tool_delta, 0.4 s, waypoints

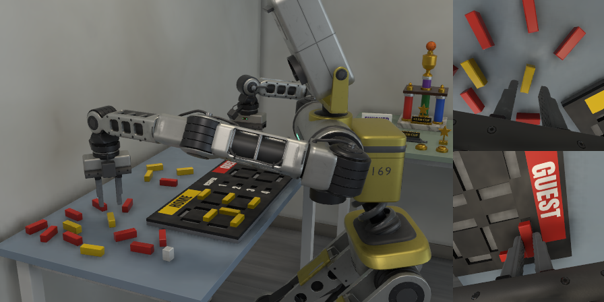R 67 530 1635, 0 100 0, -92 0 40, 15. L -294 529 1214, 0 100 0, 95 0 31, 33. Base. Camera 592, 0 31 95, 100 0 0

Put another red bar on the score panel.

R500500505500500501485 L501499505501500500500 B500500500
